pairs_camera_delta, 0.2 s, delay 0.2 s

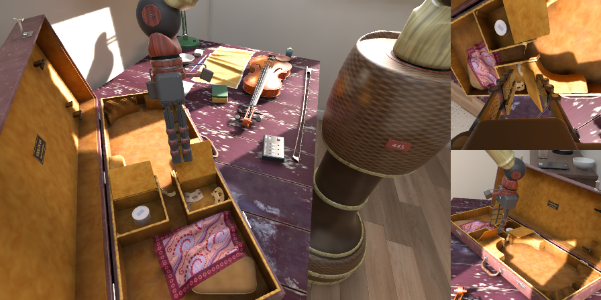R -106 -2 571, 7 90 42, -20 -40 89, 43. Camera 525, 6 -73 -68

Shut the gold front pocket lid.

position x=+22 y=+23 z=-40 rotation rx=+15.8 ry=-7.9 rz=+2.9
